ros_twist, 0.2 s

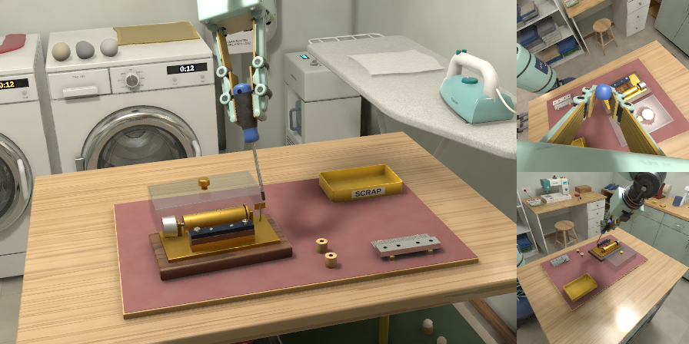R 555 -559 251, 4 61 -79, 85 -44 -29, 30. Camera 755 580 652, -17 -90 -41, -98 20 -3

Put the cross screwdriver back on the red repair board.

twist: {linear: {x: -0.095, y: -0.118, z: -0.072}, angular: {x: 0.60, y: 0.56, z: -1.54}}
gripper: {position: 0.001}
